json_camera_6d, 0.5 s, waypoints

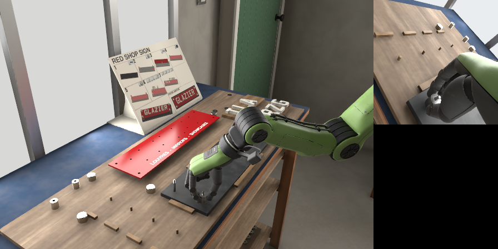R 43 179 821, -1 89 45, -100 -3 4, 10, tips 15 34 124, 24 59 126, 6 59 125, -10 42 56. Base. Camera 579, 1 -89 -45
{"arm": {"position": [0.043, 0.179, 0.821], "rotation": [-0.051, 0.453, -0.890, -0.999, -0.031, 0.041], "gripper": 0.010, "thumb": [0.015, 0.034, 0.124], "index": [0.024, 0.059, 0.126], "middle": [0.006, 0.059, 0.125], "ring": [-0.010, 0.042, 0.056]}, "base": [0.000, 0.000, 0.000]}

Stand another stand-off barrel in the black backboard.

{"arm": {"position": [0.043, 0.184, 0.823], "rotation": [-0.048, 0.450, -0.892, -0.999, -0.030, 0.039], "gripper": 0.000, "thumb": [0.016, 0.046, 0.121], "index": [0.022, 0.053, 0.123], "middle": [0.006, 0.055, 0.123], "ring": [-0.010, 0.042, 0.056]}, "base": [0.000, 0.000, 0.000]}
